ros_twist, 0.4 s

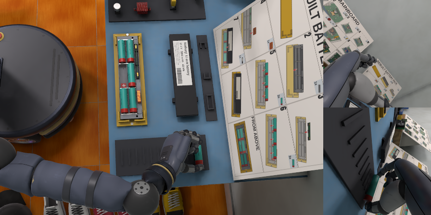R 683 -425 22, 80 4 -60, -4 100 0, 40, tips 15 8 125, 15 82 126, 7 44 69, -10 40 61, -21 40 55. L 503 59 348, 46 -89 7, -89 -45 3, 96, tips 15 12 123, 21 -106 124, 4 -106 125, -13 -107 122, -28 -104 102. Base. Camera 538 -544 808, 7 28 -96, 100 -3 7

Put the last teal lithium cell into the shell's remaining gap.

right_twist: {linear: {x: -0.024, y: 0.024, z: 0.053}, angular: {x: 0.00, y: 0.00, z: 0.00}}
right_gripper: {position: 0.026}
right_thumb: {thumb_x: 0.000, thumb_y: 0.000, thumb_z: 0.000}
right_index: {index_x: 0.000, index_y: 0.000, index_z: 0.000}
right_middle: {middle_x: 0.000, middle_y: 0.000, middle_z: -0.007}
right_ring: {ring_x: 0.000, ring_y: 0.002, ring_z: -0.007}
right_little: {little_x: -0.002, little_y: 0.003, little_z: -0.007}
left_twist: {linear: {x: 0.000, y: 0.000, z: 0.000}, angular: {x: 0.00, y: 0.00, z: 0.00}}
left_gripper: {position: 0.096}
left_thumb: {thumb_x: 0.000, thumb_y: 0.000, thumb_z: 0.000}
left_index: {index_x: 0.000, index_y: 0.000, index_z: 0.000}
left_middle: {middle_x: 0.000, middle_y: 0.000, middle_z: 0.000}
left_ring: {ring_x: 0.000, ring_y: 0.000, ring_z: 0.000}
left_little: {little_x: 0.000, little_y: 0.000, little_z: 0.000}
cmd_vel: {linear: {x: 0.000, y: 0.000}, angular: {z: 0.000}}
